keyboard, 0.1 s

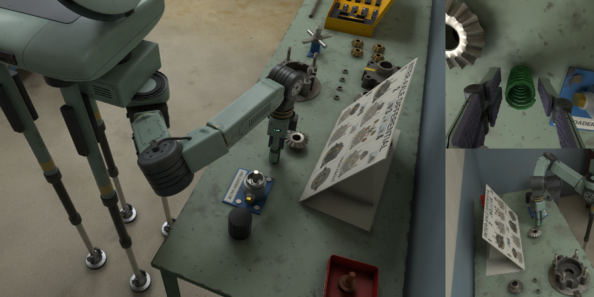R 152 816 750, 0 100 0, -23 0 -97, 45. Camera 865, 0 73 68, 100 0 0

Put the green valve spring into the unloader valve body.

> x25
